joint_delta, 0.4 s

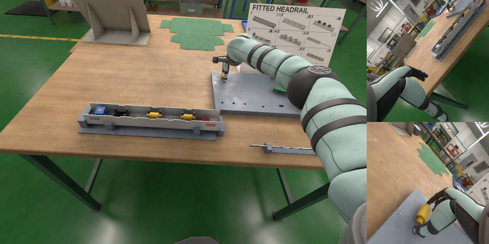R joints 81 51 -77 39 89 -56 52, 716 -420 18, 0 0 -100, 92 -39 0, 37, tips 12 5 104, 13 73 105, 5 37 62. L joints 59 113 -54 128 109 -46 25, 424 337 133, 0 0 -100, -90 43 0, 81, tips 13 10 103, 18 -89 104, 3 -90 105. Torso joints 230. Base. Head -18 42. Camera 146 -25 467, 61 -23 -76, -30 -95 4

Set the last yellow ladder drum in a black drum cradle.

R499500500499499501500493t500505500i500495500m500500500 B500500500
